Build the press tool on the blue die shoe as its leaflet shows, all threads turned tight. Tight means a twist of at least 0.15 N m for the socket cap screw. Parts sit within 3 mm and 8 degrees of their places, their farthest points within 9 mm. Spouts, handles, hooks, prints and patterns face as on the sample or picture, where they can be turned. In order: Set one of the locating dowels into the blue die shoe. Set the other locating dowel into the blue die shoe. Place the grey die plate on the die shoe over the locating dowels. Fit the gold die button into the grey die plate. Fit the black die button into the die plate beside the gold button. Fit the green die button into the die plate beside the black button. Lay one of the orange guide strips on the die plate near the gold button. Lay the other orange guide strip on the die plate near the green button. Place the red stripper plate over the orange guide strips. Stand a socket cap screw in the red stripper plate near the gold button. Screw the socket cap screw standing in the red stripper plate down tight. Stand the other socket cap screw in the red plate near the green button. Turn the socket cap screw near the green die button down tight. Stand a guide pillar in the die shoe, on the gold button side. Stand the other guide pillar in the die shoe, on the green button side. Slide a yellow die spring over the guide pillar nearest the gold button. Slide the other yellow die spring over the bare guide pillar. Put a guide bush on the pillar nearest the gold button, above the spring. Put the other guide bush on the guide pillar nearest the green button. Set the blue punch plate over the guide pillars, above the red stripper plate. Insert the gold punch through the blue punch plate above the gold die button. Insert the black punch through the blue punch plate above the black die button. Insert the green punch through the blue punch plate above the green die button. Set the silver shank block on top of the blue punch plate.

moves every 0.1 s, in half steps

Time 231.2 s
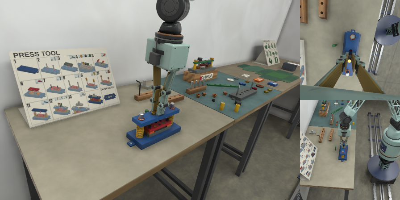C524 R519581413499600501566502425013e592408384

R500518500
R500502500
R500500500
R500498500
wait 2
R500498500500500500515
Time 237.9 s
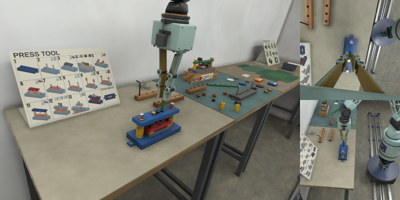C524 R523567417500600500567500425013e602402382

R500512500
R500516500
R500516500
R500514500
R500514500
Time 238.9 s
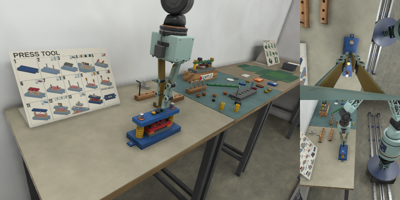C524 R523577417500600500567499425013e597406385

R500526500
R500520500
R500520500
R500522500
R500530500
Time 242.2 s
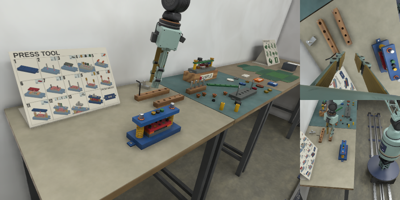C524 R515573470487599507514509401044e598412407

R481518626506540515500
R481518626504540516500
R483520627504540516500
R481520628504538518500
R483520625502538518500
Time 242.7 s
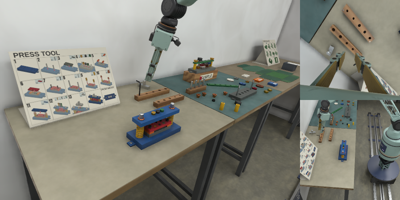C524 R510578502478597513479508403044e595422424

R483518625502538518500
R481524626500538518500
R482528620500536518500
R484534607502532516500
R487538581502524514500
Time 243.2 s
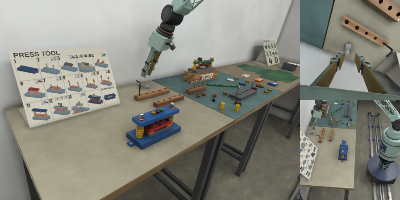C524 R506584532471594518449500414044e593435442

R492534545503514510500
R496530517505506505500
R498514502
hold
hold
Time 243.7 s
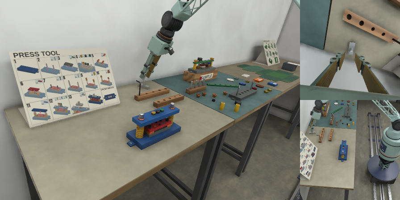C524 R506589536469593520446500416044e592439446

hold
R500518498
R498534498
R498552498
R498556498
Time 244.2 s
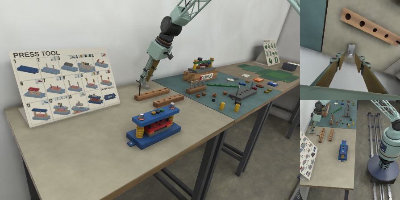C524 R506597535469593520446500416044e590442448

R500548498
R500536498
R500516498
hold
hold
R500498500500500500473
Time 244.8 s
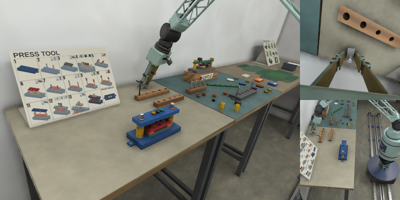C524 R505603535469593521446500416044e588445450

R500500500
hold
hold
hold
hold
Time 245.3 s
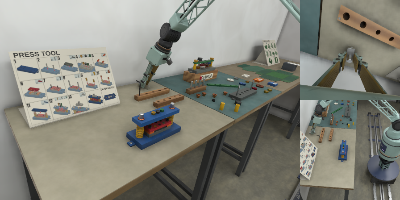C524 R505603535469593520446500416027e588445450

hold
hold
hold
hold
R500480500
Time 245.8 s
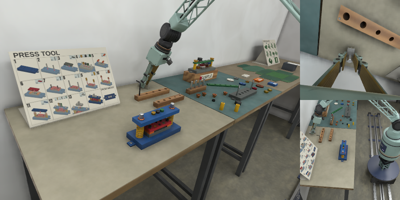C524 R505603535469593520446500416027e588445450

R500456500
R500416500
R501392494
R503380475500494498500
R506384453499486496500
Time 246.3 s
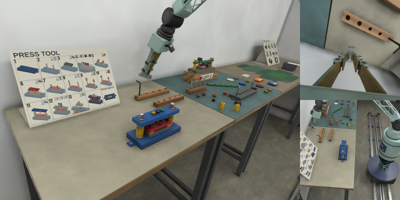C524 R506582533469593520447500415027e594434443

R509408422497476494500
R512434395497468494500
R512464379497462494500
R515484371495460493500
R516498369493458493500
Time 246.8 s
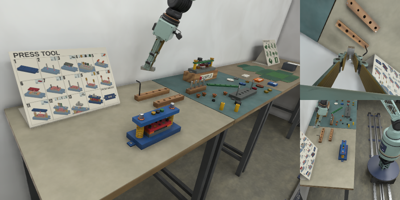C524 R509567507468594512472503404027e601419426

R516502367493458493500
R516502367493458495500
R514502369494458497500
R514502369494458497500
R516502369494458499500
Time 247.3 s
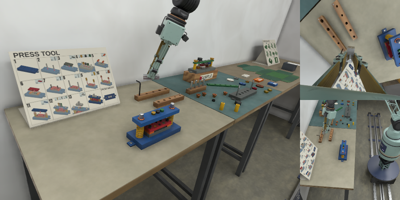C524 R512567477469595500505502400027e605411413

R516504367494458499500
R516504367492458501500
R514502367492458501500
R516502369492458503500
R516506369493458505500
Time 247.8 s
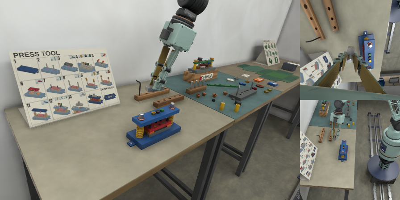C524 R516568439471595486543501410027e608405400

R517512371493460505500
R515520387495466505500
R512526410494472503500
R507528447494482503500
R501526480494492501500
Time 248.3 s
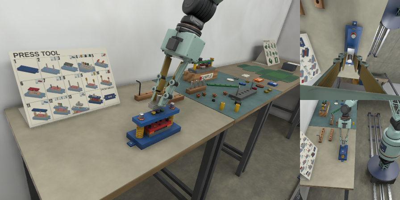C524 R520572415472593478565501424027e607403393

R502516498
hold
R502500500
hold
hold
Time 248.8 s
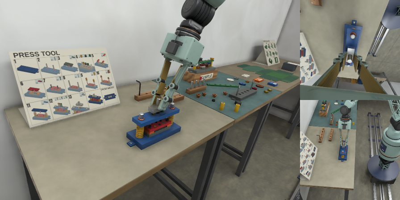C524 R520575414472593475566500425027e605404395

hold
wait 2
R502500500
hold
R500502500
R500504500
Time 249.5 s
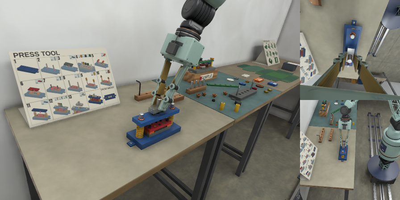C524 R520576414472593475566500425027e605404395

R500510500
R500514500
R500516500
R500510500
hold
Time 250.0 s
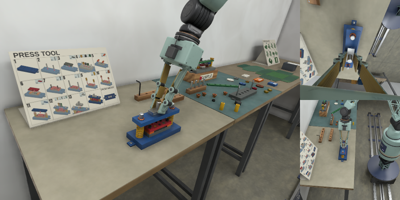C524 R520579414472593475566500425027e603406396

hold
R500502500500500500513
hold
hold
hold
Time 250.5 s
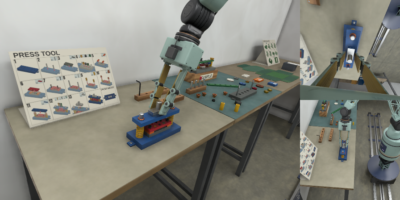C524 R520579414472593475566500425040e603406396

hold
hold
R500482500
R500464500
R502446500
R500442500502500498540
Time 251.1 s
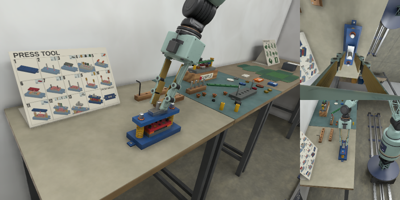C524 R520573414472593475566500425040e607403394

R500438500509498489500
R500440498517498479500
R498444500524500472500
R500446500528500468500
R500454502526500470500
